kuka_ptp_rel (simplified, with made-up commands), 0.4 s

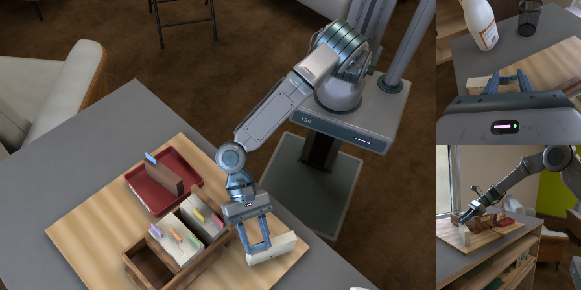R joints 1 40 -22 87 79 59 69, 731 -26 1051, 54 58 -61, 73 -69 0, 39. Torso joints 536. Base. Camera 1108 52 1997, -52 -25 -82, -44 90 0

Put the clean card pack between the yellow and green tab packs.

PTP_REL {A1 -4.03, A2 -7.51, A3 -3.62, A4 2.64, A5 -1.46, A6 -8.98, A7 12.63}
GRIP(37.4)
